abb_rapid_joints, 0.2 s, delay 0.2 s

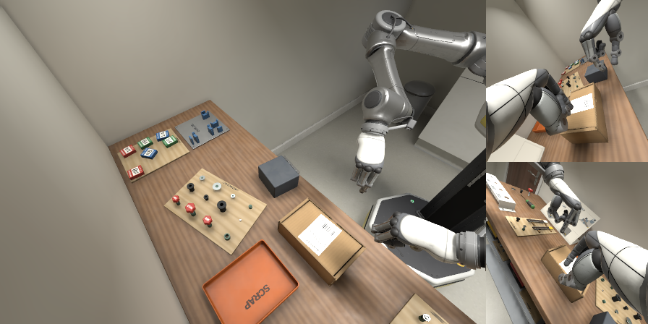R joints 97 45 -92 105 69 -29 43, 679 66 181, 10 19 -98, 56 80 21, 10, tips 16 32 134, 16 68 135, 7 47 80, -11 43 71. L joints 44 50 -20 109 67 -62 4, 721 216 186, 28 -25 -93, -68 63 -38, 0, tips 23 -48 86, 19 -51 134, 7 -47 81, -11 -44 72. Torso joints 704. Base. Camera 1051 384 748, -6 -65 -75, -98 18 -8
T_ROB_R: MoveAbsJ [96.6,45.3,-91.8,104.7,68.8,-29.2,42.9], vmax, fine, tool0;
T_ROB_R: g_MoveTo 9.6;
T_ROB_R: Set_thumb [15.5,32.1,133.9];
T_ROB_R: Set_index [16.5,68.5,135.3];
T_ROB_R: Set_middle [7.1,47.3,80.4];
T_ROB_R: Set_ring [-10.8,43.3,71.4];
T_ROB_L: MoveAbsJ [43.8,50.3,-20.3,108.5,67.4,-62.0,4.0], vmax, fine, tool0;
T_ROB_L: g_MoveTo 0.0;
T_ROB_L: Set_thumb [22.6,-47.9,86.5];
T_ROB_L: Set_index [19.0,-51.5,134.5];
T_ROB_L: Set_middle [6.9,-47.5,80.6];
T_ROB_L: Set_ring [-11.0,-43.6,71.6];
Set_torso [703.9];
Set_base [0.0,0.0,0.0];

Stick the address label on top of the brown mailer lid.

Stop;
